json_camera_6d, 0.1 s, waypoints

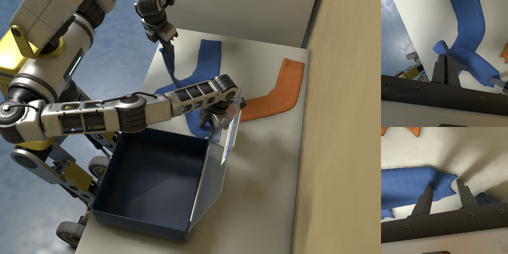R 52 13 1333, -22 61 76, 48 75 -46, 47. L -78 -269 1354, 19 42 89, 72 56 -42, 3. Base. Camera 1953, 0 -58 -82
{"right": {"position": [0.052, 0.013, 1.333], "rotation": [0.848, -0.268, 0.457, 0.482, 0.747, -0.457], "gripper": 0.047}, "left": {"position": [-0.078, -0.269, 1.354], "rotation": [0.670, -0.717, 0.191, 0.716, 0.558, -0.419], "gripper": 0.003}, "base": [0.000, 0.000, 0.000]}

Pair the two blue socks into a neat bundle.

{"right": {"position": [0.046, 0.006, 1.342], "rotation": [0.847, -0.272, 0.456, 0.485, 0.746, -0.456], "gripper": 0.023}, "left": {"position": [-0.078, -0.269, 1.354], "rotation": [0.670, -0.719, 0.185, 0.715, 0.557, -0.423], "gripper": 0.000}, "base": [0.000, 0.000, 0.000]}
